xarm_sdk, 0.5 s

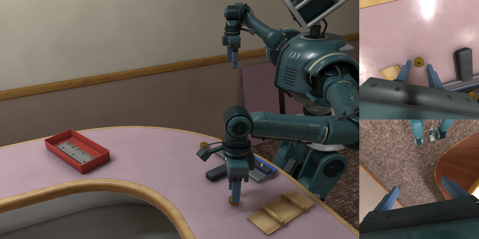R 304 -178 177, 0 0 -100, 0 100 0, 110. L 435 531 41, 0 0 -100, -6 -100 0, 40. Base. Camera 584 1175 590, -2 -89 -45, -100 5 -5
right.set_servo_cartesian([304.4, -177.9, 177.2, 180.0, 0.0, 180.0])
right.set_gripper_position(850)
left.set_servo_cartesian([434.8, 531.5, 41.0, 179.8, -0.2, -3.5])
left.set_gripper_position(308)
base.move(0.0, 0.0, 0.0)

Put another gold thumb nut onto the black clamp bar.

left.set_servo_cartesian([434.7, 532.5, 23.2, 179.7, -0.6, 7.1])
